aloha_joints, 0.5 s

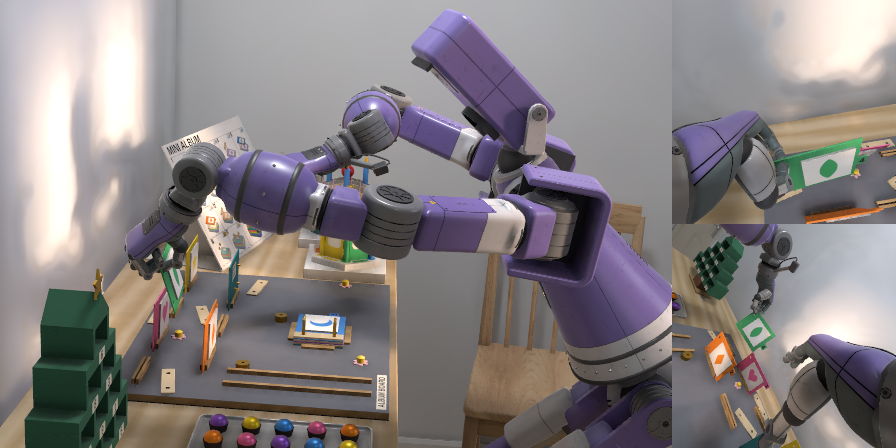R joints 139 30 -89 120 49 -71 61, 536 35 241, 43 -1 -90, 75 56 35, 96, tips 15 -12 123, 24 105 124, 7 107 126, -10 40 66. L joints 130 38 -82 43 95 -75 25, 699 291 193, -16 -41 -90, -95 -18 26, 0, tips 17 -38 106, 19 -50 108, 7 -44 63, -10 -42 57. Torso joints 328. Base. Camera 365 1854 763, 4 -96 -28, -100 -5 6
[2.271, 0.658, -1.429, 0.748, 1.663, -1.311, 0.444, 0.00, 0.017, -0.038, 0.106, 0.019, -0.050, 0.108, 0.007, -0.044, 0.063, -0.010, -0.042, 0.057, 2.434, 0.524, -1.561, 2.101, 0.860, -1.242, 1.068, 1.00, 0.015, -0.012, 0.123, 0.024, 0.105, 0.124, 0.007, 0.107, 0.126, -0.010, 0.040, 0.066, 0.328, 0.000, 0.000, 0.000]

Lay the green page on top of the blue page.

[2.203, 0.665, -1.385, 0.965, 1.888, -1.604, 0.978, 0.00, 0.019, -0.055, 0.095, 0.023, -0.034, 0.096, 0.007, -0.045, 0.062, -0.010, -0.043, 0.056, 2.430, 0.499, -1.563, 2.091, 0.810, -1.240, 1.075, 1.00, 0.015, -0.011, 0.123, 0.024, 0.105, 0.124, 0.007, 0.107, 0.126, -0.010, 0.040, 0.066, 0.328, 0.000, 0.000, 0.000]
